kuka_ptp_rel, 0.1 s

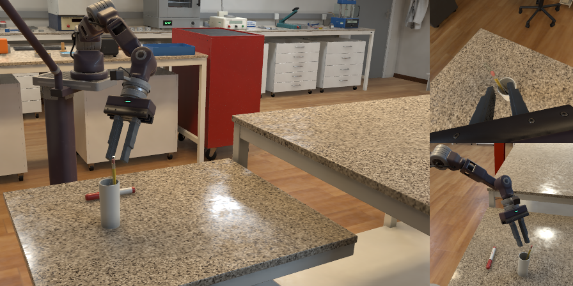R joints 54 69 25 62 -76 47 -86, 494 -550 168, 0 -59 -81, -100 0 0, 26. Camera 998 -1531 552, -25 92 -30, 96 28 4

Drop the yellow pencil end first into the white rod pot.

PTP_REL {A1 -0.02, A2 -3.05, A3 0.38, A4 2.96, A5 1.07, A6 0.48, A7 0.48}
GRIP(65.5)
